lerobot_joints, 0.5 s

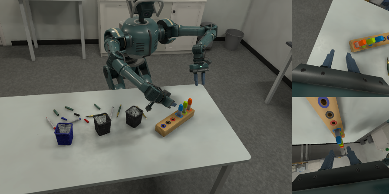R joints 102 28 -119 42 -14 83 86, 605 -168 191, -9 77 -63, -99 -12 0, 40. L joints 106 40 -100 106 78 -69 -125, 536 124 179, 48 -13 -87, -25 -97 0, 38. Torso joints 250. Base. Camera 1337 -938 1045, -61 49 -62, 57 82 9
{"right_j1.pos": 101.8, "right_j2.pos": 28.3, "right_j3.pos": -119.1, "right_j4.pos": 42.2, "right_j5.pos": -14.4, "right_j6.pos": 83.2, "right_j7.pos": 85.8, "right_grip.pos": 36, "left_j1.pos": 105.7, "left_j2.pos": 39.9, "left_j3.pos": -99.6, "left_j4.pos": 106.0, "left_j5.pos": 77.8, "left_j6.pos": -69.1, "left_j7.pos": -124.9, "left_grip.pos": 34, "t1.pos": 250.1, "forward.pos": 0.0, "left.pos": 0.0, "turn_left.pos": 0.0}

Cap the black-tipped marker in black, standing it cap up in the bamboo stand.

{"right_j1.pos": 102.0, "right_j2.pos": 28.4, "right_j3.pos": -119.1, "right_j4.pos": 42.5, "right_j5.pos": -14.4, "right_j6.pos": 83.1, "right_j7.pos": 85.8, "right_grip.pos": 36, "left_j1.pos": 105.8, "left_j2.pos": 40.0, "left_j3.pos": -99.6, "left_j4.pos": 106.2, "left_j5.pos": 77.7, "left_j6.pos": -69.2, "left_j7.pos": -124.7, "left_grip.pos": 34, "t1.pos": 250.1, "forward.pos": 9.8, "left.pos": -70.4, "turn_left.pos": -11.8}
